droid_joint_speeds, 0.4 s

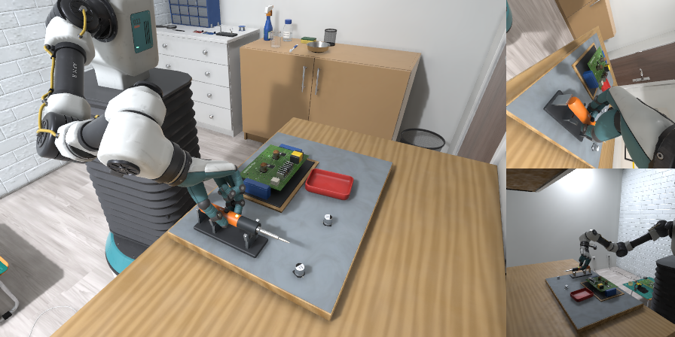R joints 41 44 83 77 -89 -88, 582 -421 77, 48 -7 -87, 13 99 0, 17, tips 16 29 125, 21 61 126, 5 61 125, -10 40 66, -22 39 60. Torso joints 250. Base. Camera 793 -788 475, -33 75 -58, 92 39 -1

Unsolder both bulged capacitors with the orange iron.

[-0.03, 0.00, -0.01, 0.00, 0.03, -0.03, 0.98, 0.000, 0.000, 0.000, 0.000, 0.000, 0.000, 0.000, 0.000, 0.000, 0.000, 0.000, 0.000, 0.000, 0.000, 0.000, 0.000, 0.000, 0.000, 0.000]
